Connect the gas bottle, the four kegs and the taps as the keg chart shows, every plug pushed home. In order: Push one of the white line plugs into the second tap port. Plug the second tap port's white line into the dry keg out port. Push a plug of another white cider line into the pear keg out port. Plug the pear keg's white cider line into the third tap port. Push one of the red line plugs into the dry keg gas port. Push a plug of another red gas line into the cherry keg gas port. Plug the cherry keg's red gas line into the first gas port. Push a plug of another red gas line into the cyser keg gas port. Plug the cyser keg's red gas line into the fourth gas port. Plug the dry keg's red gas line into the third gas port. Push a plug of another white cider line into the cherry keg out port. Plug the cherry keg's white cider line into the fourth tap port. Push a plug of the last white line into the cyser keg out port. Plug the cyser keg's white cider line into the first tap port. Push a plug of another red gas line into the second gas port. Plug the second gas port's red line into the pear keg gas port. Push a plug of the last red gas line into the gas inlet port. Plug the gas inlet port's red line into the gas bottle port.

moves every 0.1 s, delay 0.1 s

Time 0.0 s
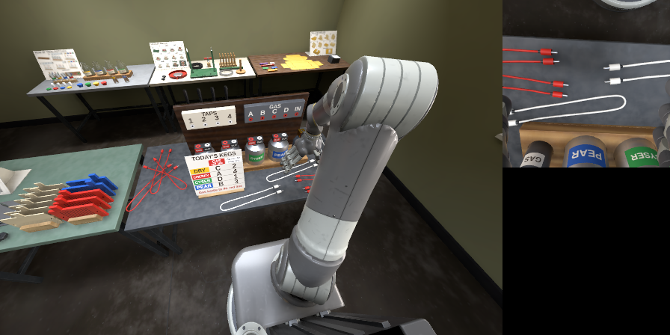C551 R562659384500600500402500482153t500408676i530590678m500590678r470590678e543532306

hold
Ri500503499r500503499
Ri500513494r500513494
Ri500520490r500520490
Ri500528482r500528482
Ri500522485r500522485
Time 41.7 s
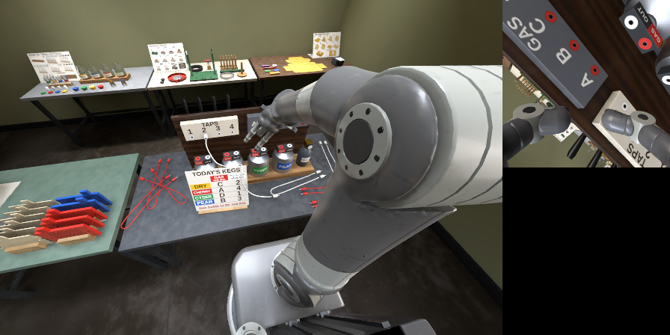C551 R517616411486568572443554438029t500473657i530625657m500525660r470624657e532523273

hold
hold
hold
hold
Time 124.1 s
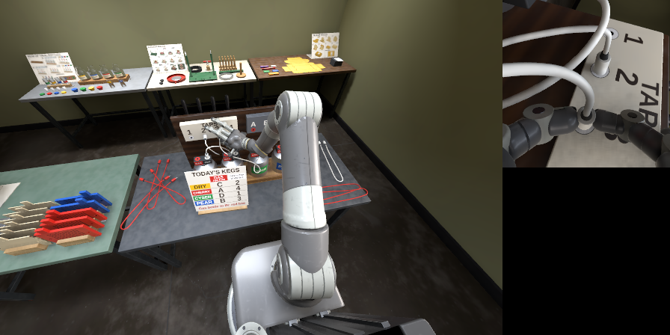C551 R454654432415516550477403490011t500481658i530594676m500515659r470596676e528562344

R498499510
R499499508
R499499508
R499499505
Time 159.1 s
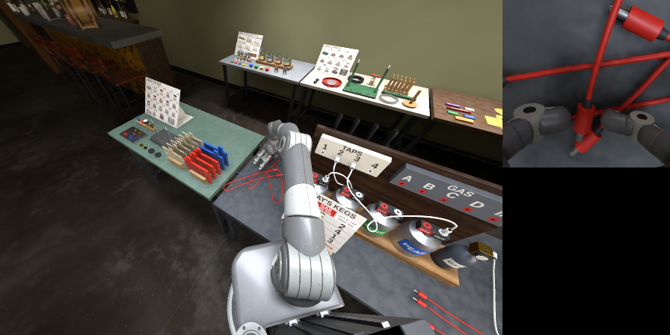C551 R534724451498600502419500441028t500473658i530625656m500524660r470625657e539609362

R509501504
R518502507
R522501508
R520500507
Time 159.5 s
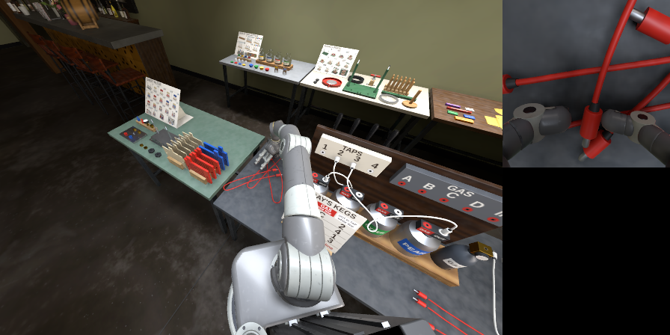C551 R538725453498600502419500441028t500473658i530625656m500525660r470625657e541613362

R510502503
R501505500
R497505499
R498504500
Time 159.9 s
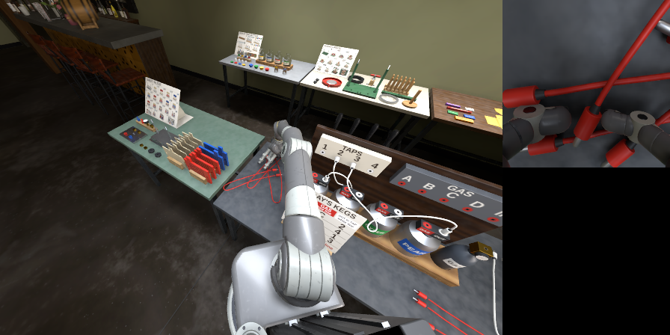C551 R543727454498600502419499441028t500473658i530625656m500524660r470625657e542617362

R500502500
hold
hold
Rt500504500m500496500
R500502500t500505500
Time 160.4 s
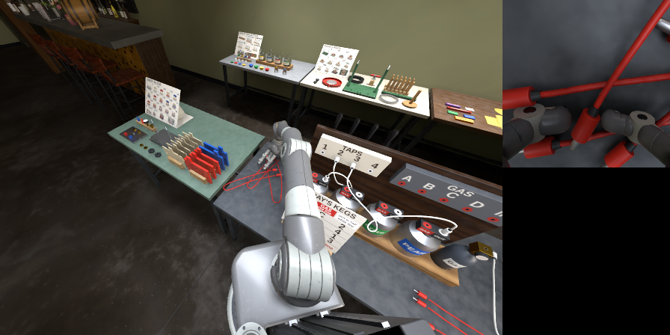C551 R543727454498600503419500441028t500474658i530625656m500524660r470625657e542618362

Rm500496500
Rm500496501
Rt500502501m500496501
Rt500498500m500500501
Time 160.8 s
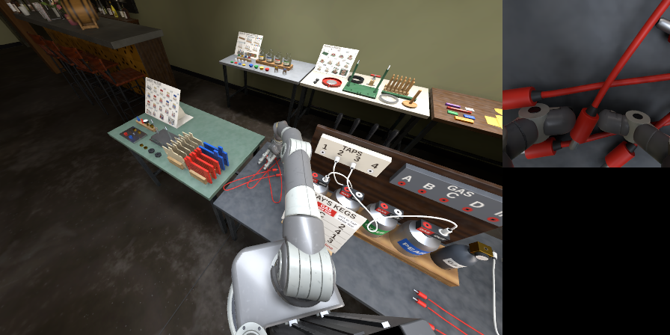C551 R543727454498600503419500441019t500478657i530625656m500520660r470625657e542618362

Rt500503498i500496503m500493496r500496503
Rt500509495i500493506m500485491r500493506
Rt500513493i500493506m500479488r500493506
Ri500492506m500483491r500492506
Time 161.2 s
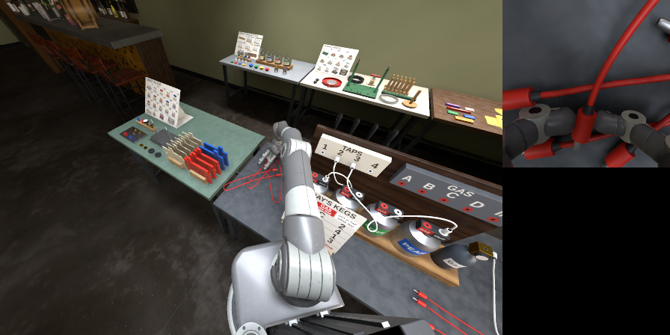C551 R543727454498600503419500441013t500479656i530622659m500515657r470621660e542618362

Rt500513494i500492506m500482491r500492506
R501501501501500499500i500492506r500492506
R502502501i500492506m500481490r500492506
Rt500512495m500479489
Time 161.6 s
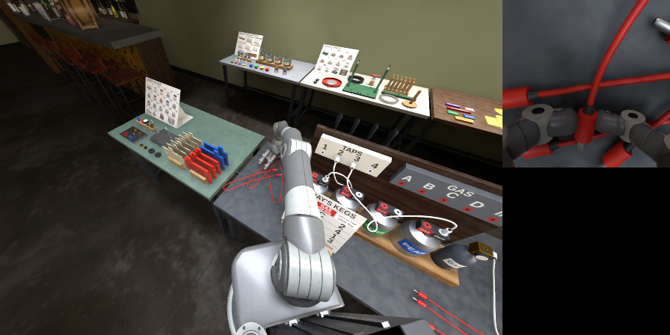C551 R542727454497600502419499441011t500482655i530619662m500516658r470616664e542618362

hold
Ri500492506m500479488r500492505
hold
R502500502
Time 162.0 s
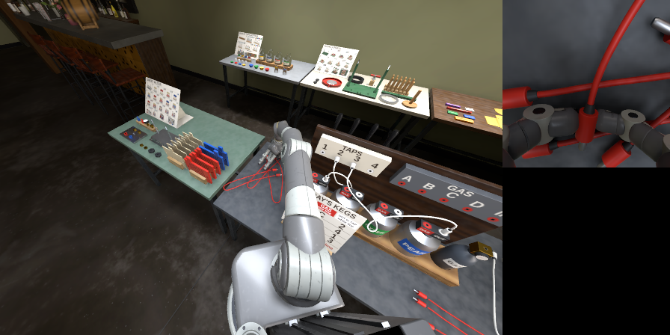C551 R542727454496600502419498441011t500482656i530618663m500516660r470615665e543618362

R502496502i500492506m500478486r500492505
R502490501i500492505r500492505
R501484501i500492505r500492505
R500479500t500512495i500492505m500477487r500492505
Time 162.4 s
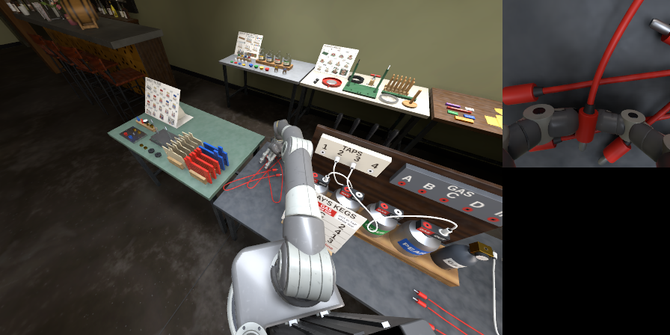C551 R543724454497600503419499441011t500482655i530610668m500516659r470607670e543615362

R500476500i500492505r500492505
R501478500i500492505r500492504
R500482500t500512494i500493504m500477486
R500490500
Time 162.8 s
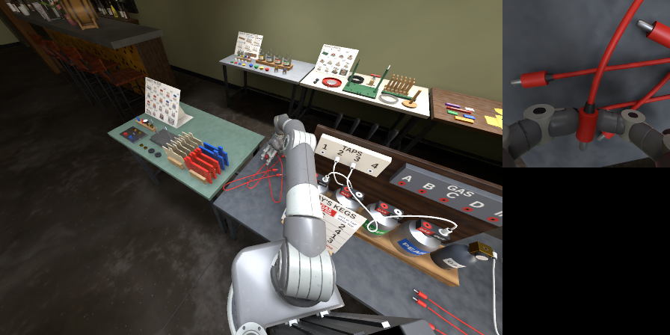C551 R543714454498600503419501441011t500482656i530601674m500516660r470598675e543607361

Ri500498501r500498501
hold
hold
hold
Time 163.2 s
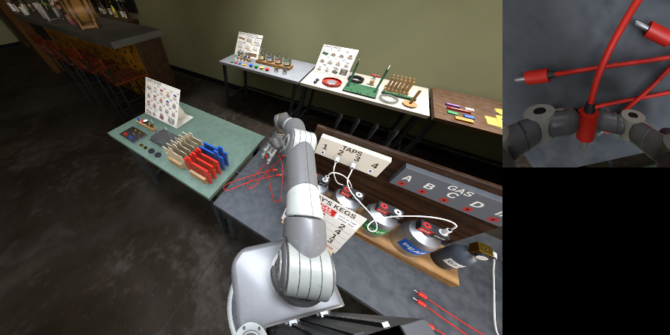C551 R543713454498600503419500441011t500483655i530598675m500516660r470595676e543605361

hold
hold
hold
hold
hold
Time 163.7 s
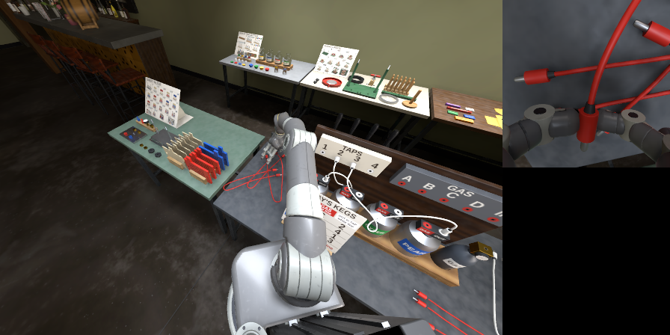C551 R543713454498600503419500441010t500483655i530598675m500516660r470595676e543605361

hold
hold
hold
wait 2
Rt500510496i500499500m500476484
